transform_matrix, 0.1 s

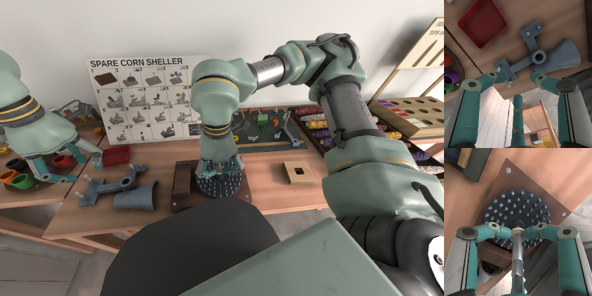R 326 -112 74, 0 -1 -100, -98 20 -1, 24, tips 0 -21 132, 17 9 132, -17 9 131. L 432 212 123, 0 0 -100, -21 -98 0, 46, tips 0 32 147, 27 -16 147, -27 -15 147. Base. Head -22 47. Camera 99 -29 429, 63 -26 -73, -37 -93 0
right matrix: -0.197 -0.980 0.003 0.326 -0.980 0.197 -0.013 -0.112 0.012 -0.005 -1.000 0.074; gripper: 0.024; thumb: 0.000 -0.021 0.132; index: 0.017 0.009 0.132; middle: -0.017 0.009 0.131
left matrix: 0.977 -0.215 0.004 0.432 -0.215 -0.977 -0.001 0.212 0.004 0.000 -1.000 0.123; gripper: 0.046; thumb: 0.000 0.032 0.147; index: 0.027 -0.016 0.147; middle: -0.027 -0.015 0.147
base: 0.000 0.000 0.000
head: -0.384 0.821

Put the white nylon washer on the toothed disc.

right gripper: 0.021; index: 0.016 0.009 0.131; middle: -0.016 0.008 0.131
left matrix: 0.977 -0.215 0.004 0.432 -0.215 -0.977 0.000 0.212 0.004 -0.001 -1.000 0.122; gripper: 0.047; thumb: 0.000 0.031 0.147; index: 0.028 -0.016 0.147; middle: -0.027 -0.016 0.147
